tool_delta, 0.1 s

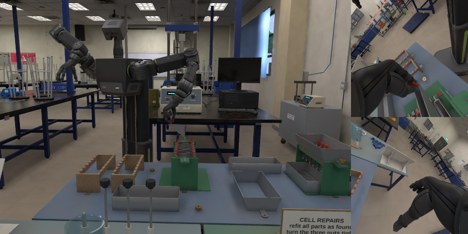R -584 66 1533, 0 100 0, -54 0 -84, 81, tips 13 -10 103, 18 89 104, 3 90 105, -11 90 102, -24 88 86. L -24 276 1487, 13 99 -1, 99 -13 -3, 1, tips 11 -30 104, 20 -42 105, 5 -45 105, -9 -35 47, -18 -35 43. Base. Camera 562, 0 17 99, 100 -1 0

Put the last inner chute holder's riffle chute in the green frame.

R500500500500500500500 L519527520499501500499t505482493i498505497m500506498r500500500l500500500 B500500500
